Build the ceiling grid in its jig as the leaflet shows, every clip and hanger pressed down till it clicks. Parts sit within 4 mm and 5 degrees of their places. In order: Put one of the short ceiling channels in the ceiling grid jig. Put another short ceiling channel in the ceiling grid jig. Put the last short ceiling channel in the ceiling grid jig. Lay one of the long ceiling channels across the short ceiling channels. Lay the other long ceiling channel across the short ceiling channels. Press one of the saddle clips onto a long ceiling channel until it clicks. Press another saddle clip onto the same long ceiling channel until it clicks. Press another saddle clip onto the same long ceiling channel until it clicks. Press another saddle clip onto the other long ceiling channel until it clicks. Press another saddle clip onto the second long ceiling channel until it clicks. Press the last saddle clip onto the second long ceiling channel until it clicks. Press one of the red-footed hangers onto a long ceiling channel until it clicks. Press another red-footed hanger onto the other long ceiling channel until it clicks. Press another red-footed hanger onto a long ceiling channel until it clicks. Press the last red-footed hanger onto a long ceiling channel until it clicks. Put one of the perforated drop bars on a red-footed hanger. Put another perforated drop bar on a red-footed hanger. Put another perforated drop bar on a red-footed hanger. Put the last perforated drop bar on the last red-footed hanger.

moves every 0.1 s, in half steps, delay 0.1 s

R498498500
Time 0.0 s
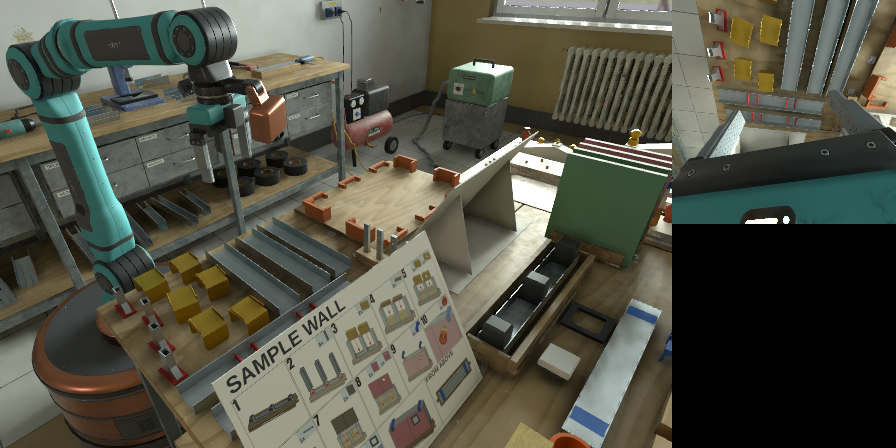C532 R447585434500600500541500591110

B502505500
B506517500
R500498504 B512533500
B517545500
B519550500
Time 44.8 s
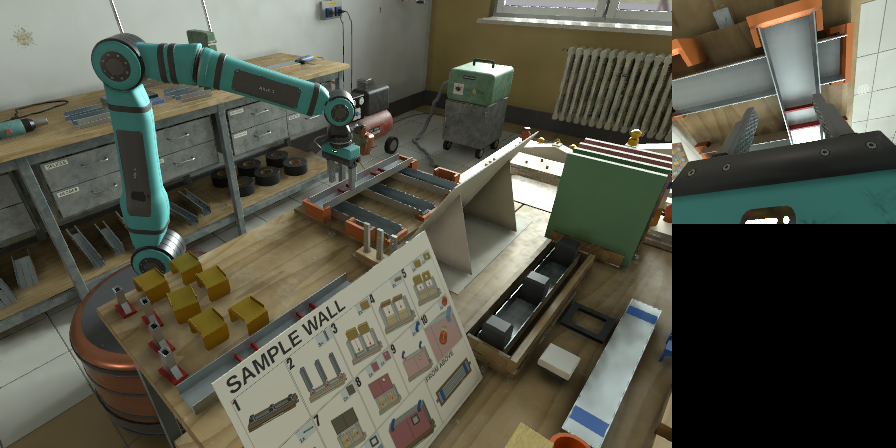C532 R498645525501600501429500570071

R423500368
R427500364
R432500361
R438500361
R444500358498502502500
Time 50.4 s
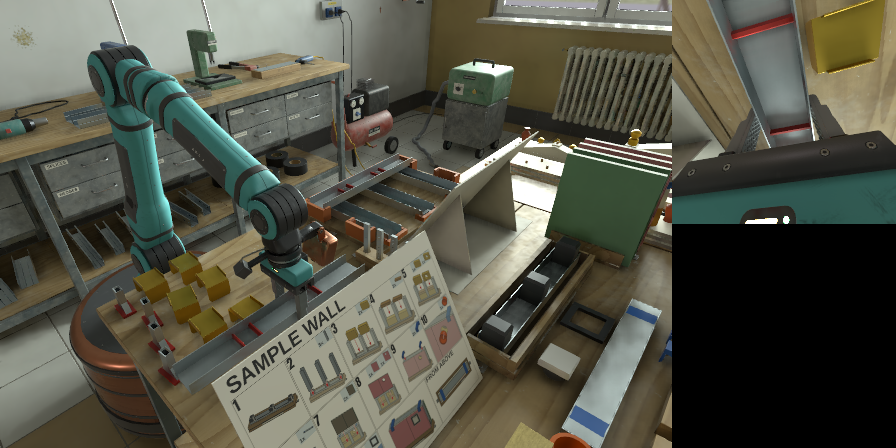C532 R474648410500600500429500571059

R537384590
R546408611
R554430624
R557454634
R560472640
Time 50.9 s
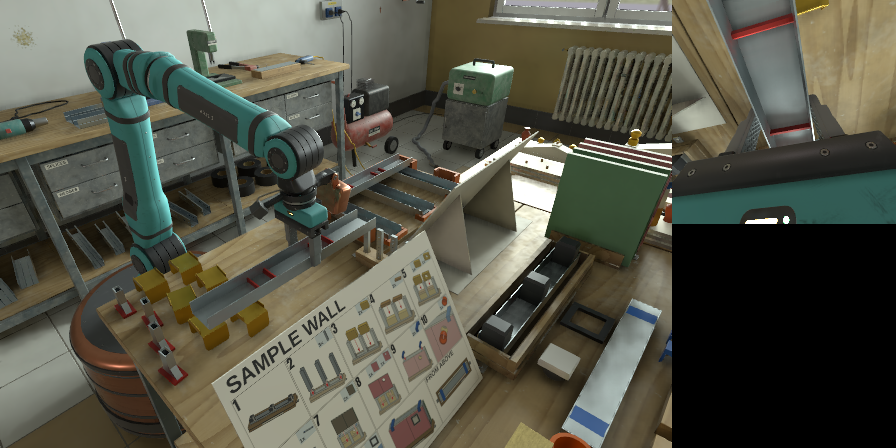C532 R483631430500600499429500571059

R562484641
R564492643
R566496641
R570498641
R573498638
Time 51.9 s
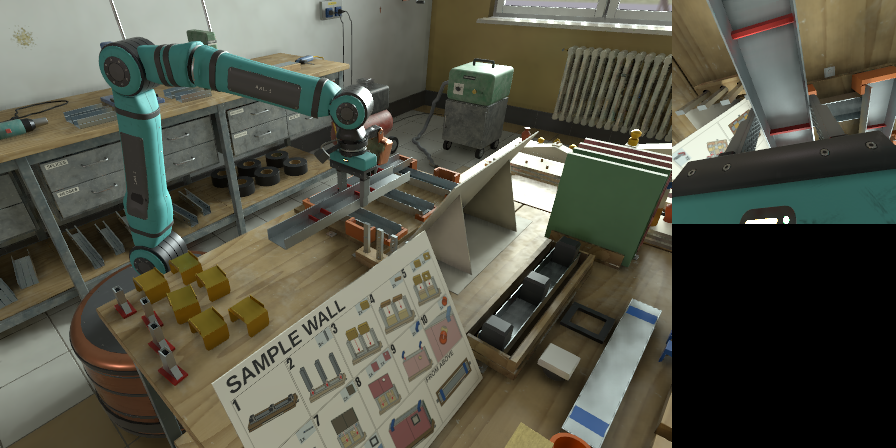C532 R512629482500600500429500570059

R594498623
R598498621
R599500619
R601502616
R603506614
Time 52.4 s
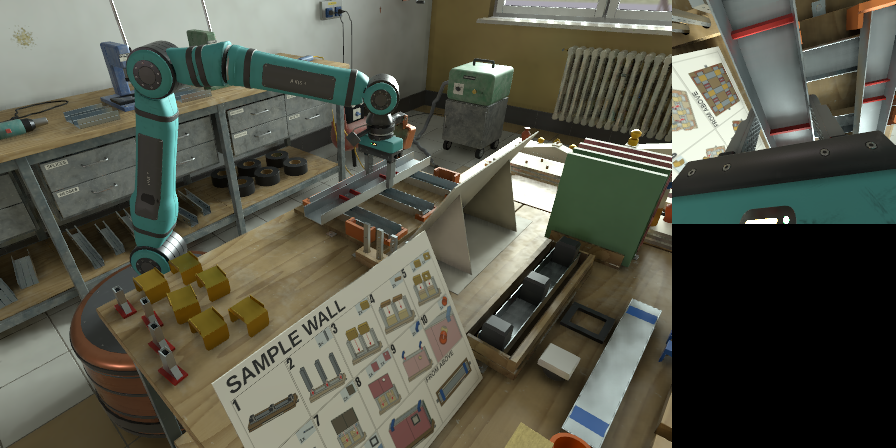C532 R531629505500600500429500570059

R603514614
R600526611
R596542607
R582562591
R565578571
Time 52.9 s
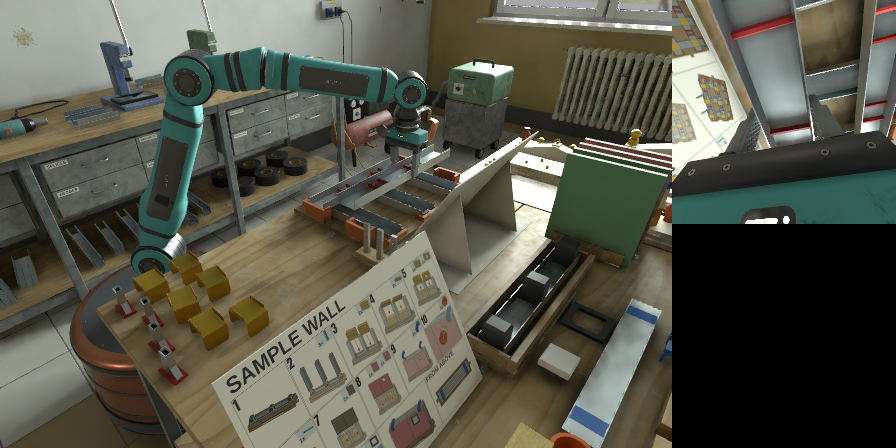C532 R550635526500600500429500570059

R540580543
R521568522
R505542507
R500520502
hold
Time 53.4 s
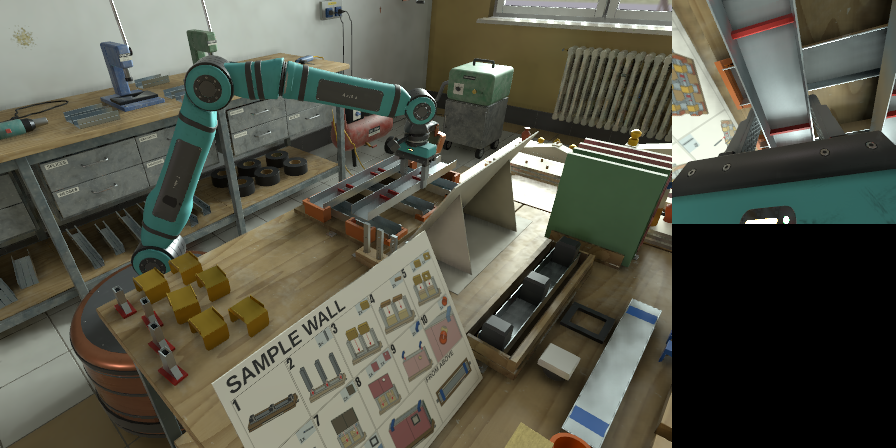C532 R555647532500600500429500570059

hold
hold
R498496498
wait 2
R496496497
R495496495
hold
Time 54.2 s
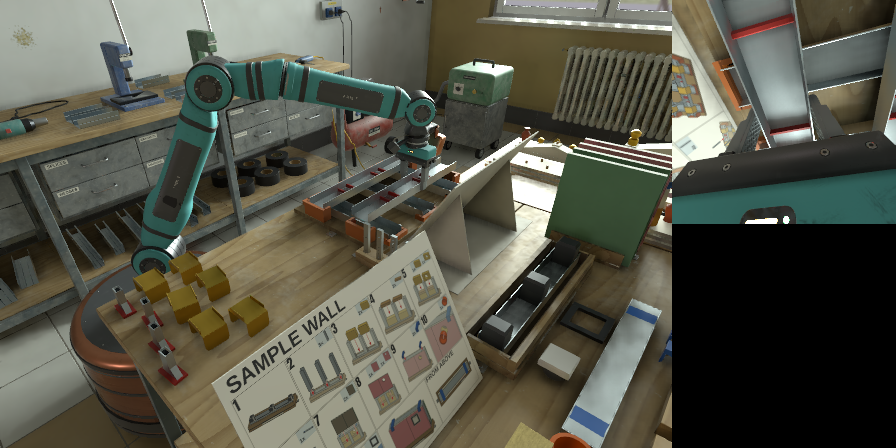C532 R555648532500600500429500570059

hold
hold
R498504498
R498516498498500500500
R498526498
R498532500
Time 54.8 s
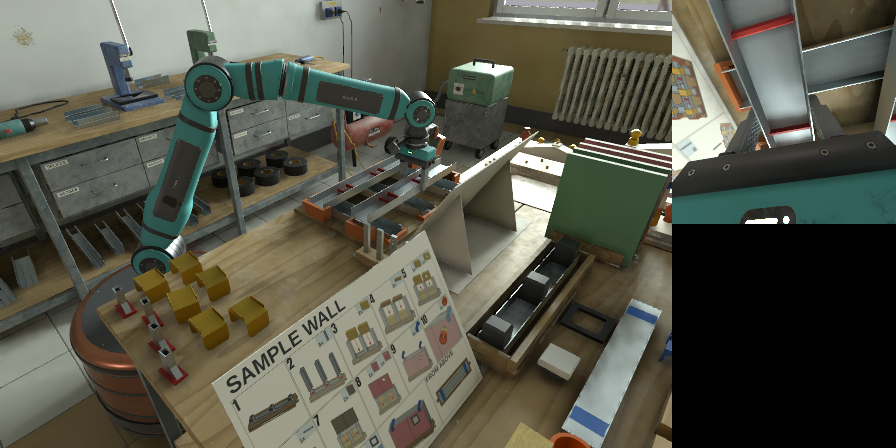C532 R555650531500600500429500570059

R498532500
R498528500
R498518498
hold
hold
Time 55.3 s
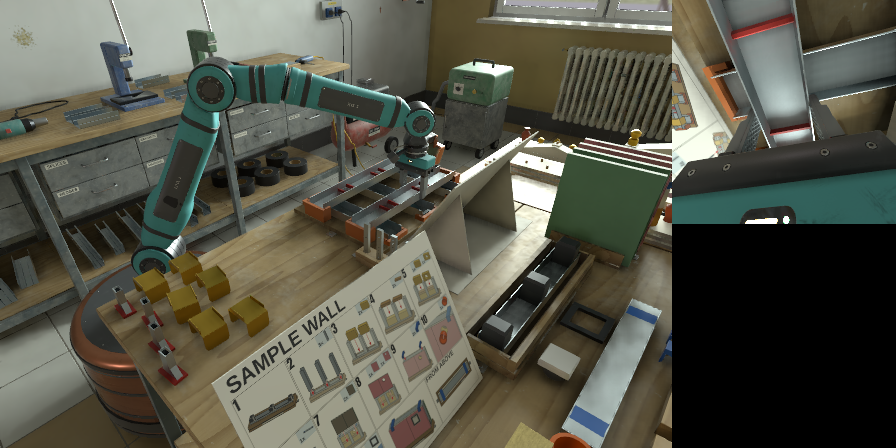C532 R555656531500600499429500570060

hold
hold
R498498500500500500512
hold
hold
hold
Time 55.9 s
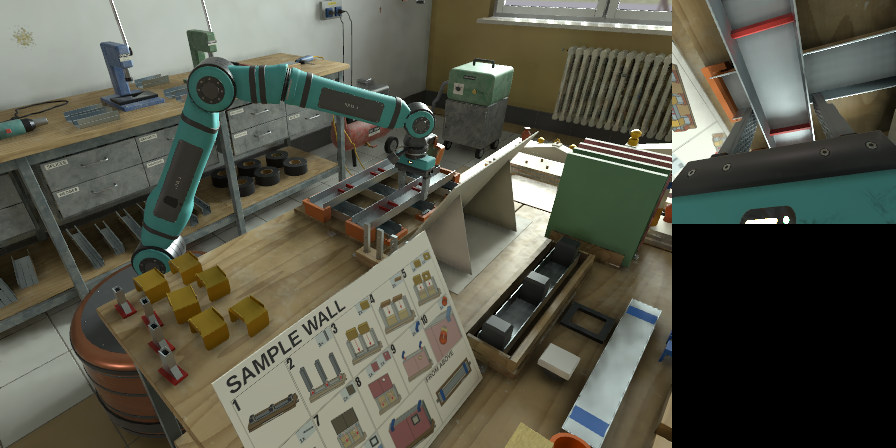C532 R555656531500600500429500570071

R498488498
R498474498
R494456497
R487440492
R469440480500500500509
R443450461
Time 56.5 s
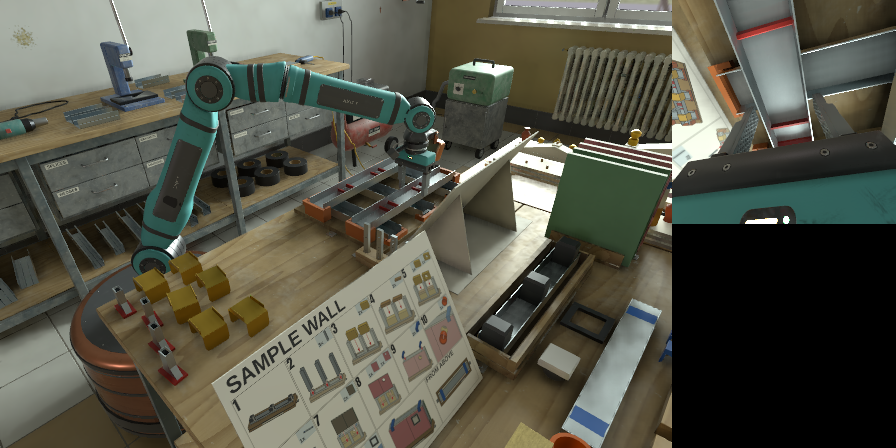C532 R555650531500600500429500570072

R416466442
R392476427
R381484418500502500500
R377490414500504500500
R375494415
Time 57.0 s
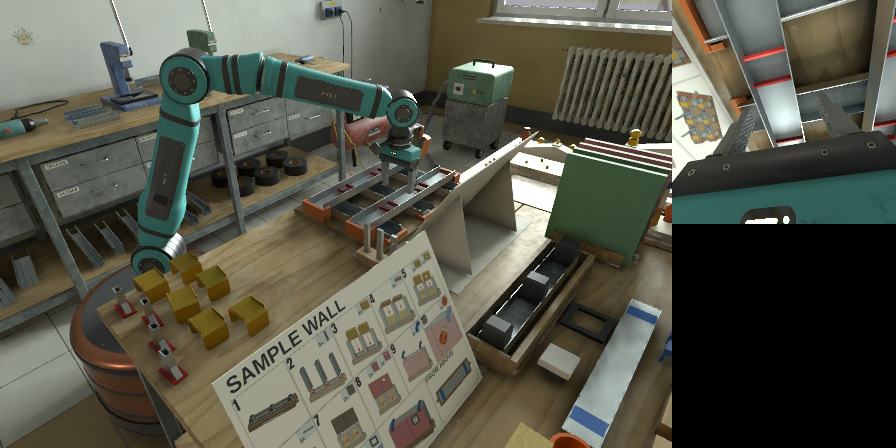C532 R538644519500600500429500570080

R375496415500504500500
R375496415500504500500
R375496415
R374496413500504500500
R374496413
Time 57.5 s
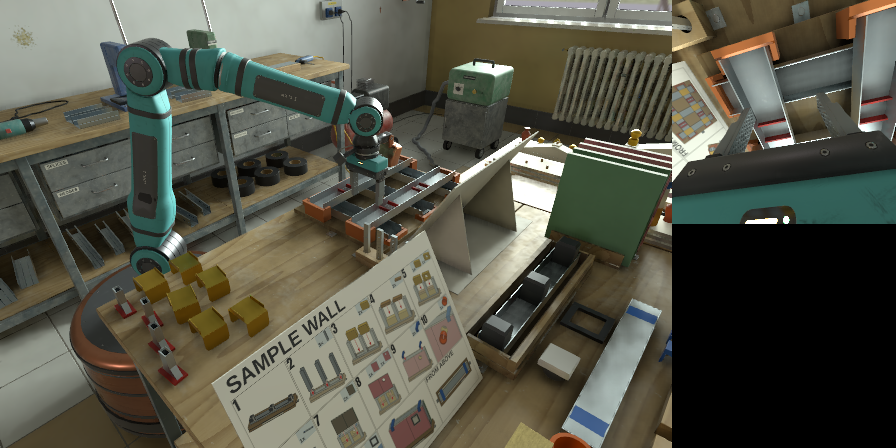C532 R514644503501600500431500572080

R375496415500504500500
R375496415498504502500
R375496415498504502500
R375496415498504502500
R375496415
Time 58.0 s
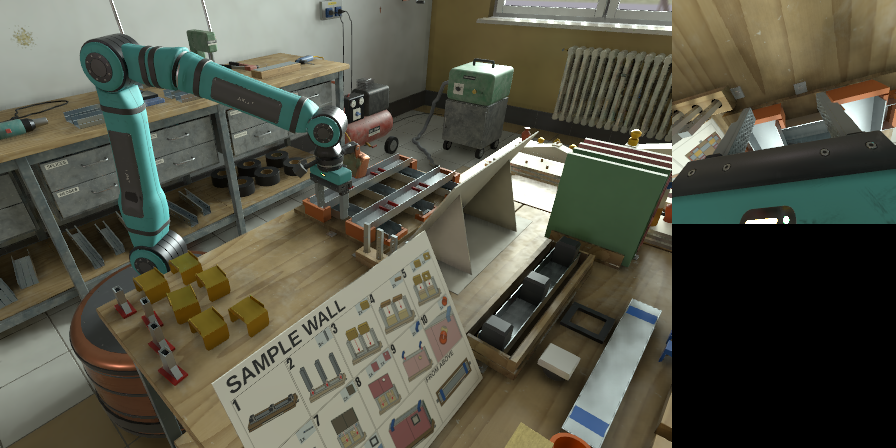C532 R490644486500600500433500574080

R375496415500504500500
R375498415500504500500
R375498415
R375496415498504502500
R377496414498504502500
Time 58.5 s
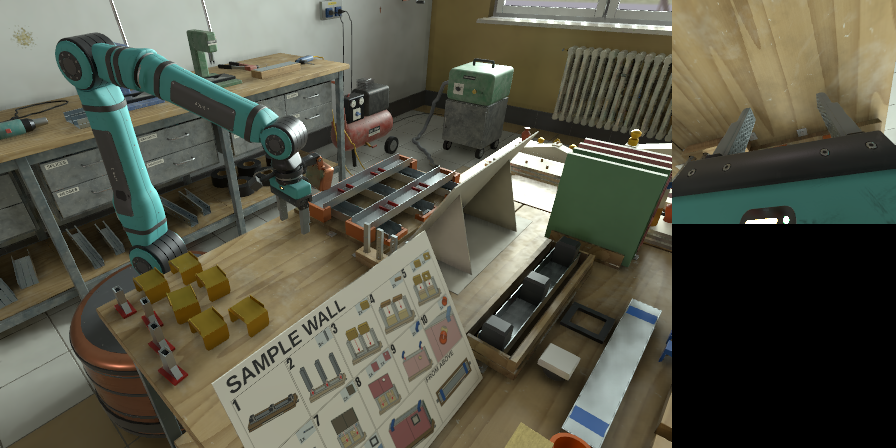C532 R468644472501600501434500575080

R375496415498504502500
R375498415
R375498415498504502500
R375500415
R381504418
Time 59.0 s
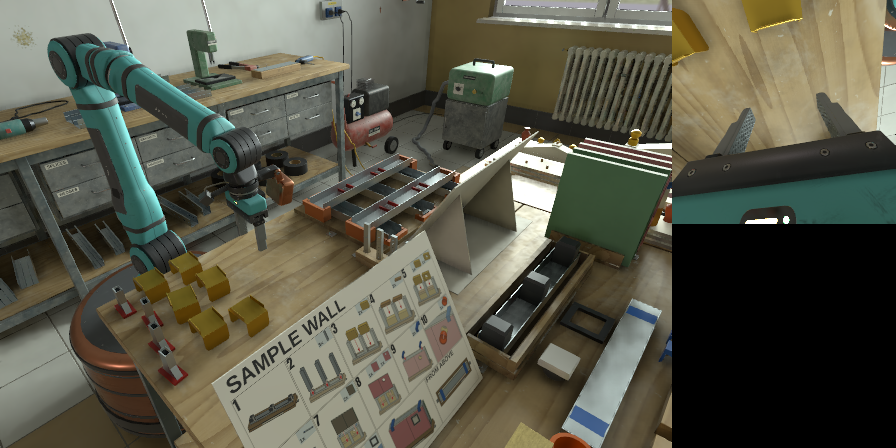C532 R442644454500600500436500577080

R390508423498502500500
R412516438
R438526457
R465528476
hold
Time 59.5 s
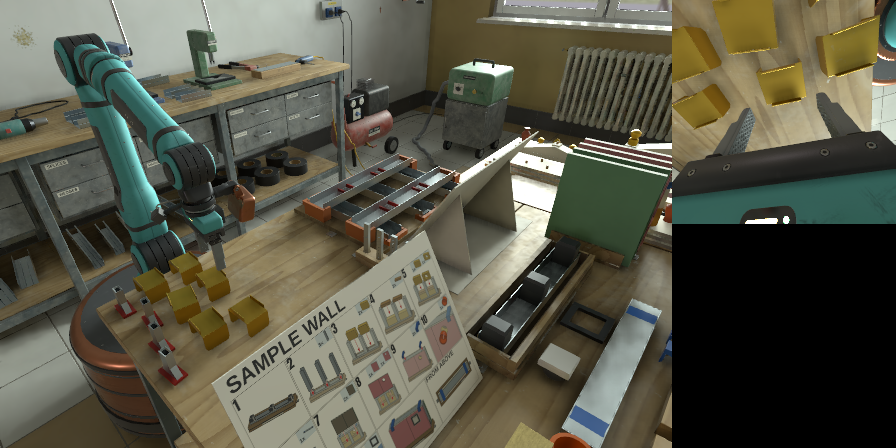C532 R424647441501600500437500578080

hold
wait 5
R500498502
hold
hold
R500512502502500500500
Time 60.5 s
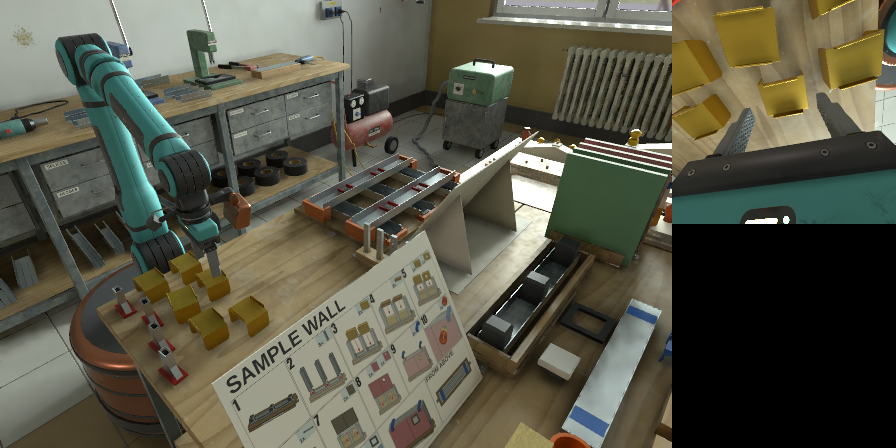C532 R423649441500600500437500578080

R498530502
R498554502
R498570502
R498572502
R498560502
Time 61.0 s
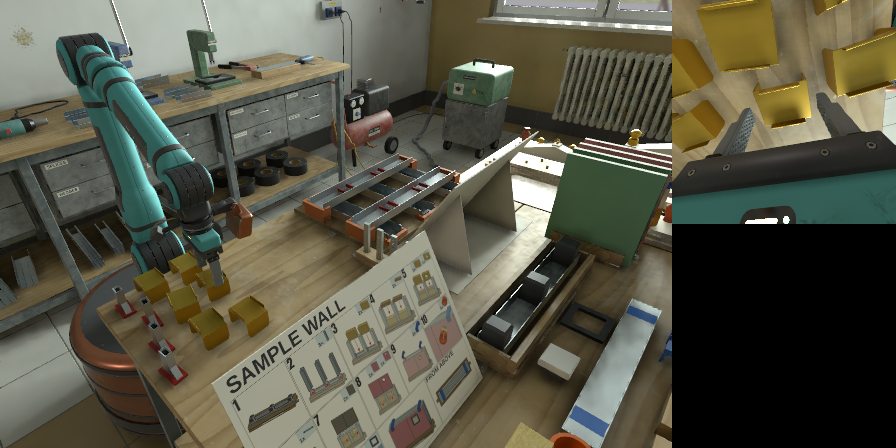C532 R423659441500600501437499578080

R498538502
hold
R500506500
R500500500500502500460
R498500500500502500460
